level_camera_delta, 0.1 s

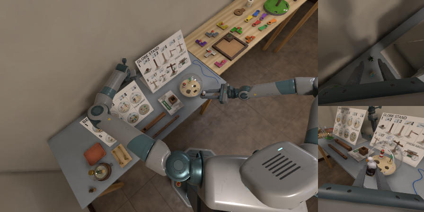R 229 997 471, -83 50 23, 28 2 96, 33. L -311 1006 634, -6 94 34, 98 0 18, 54. Base. Camera 1898, -8 93 37, 100 9 0

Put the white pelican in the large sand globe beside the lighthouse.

R493500507500500500490 L500500500 B500500500
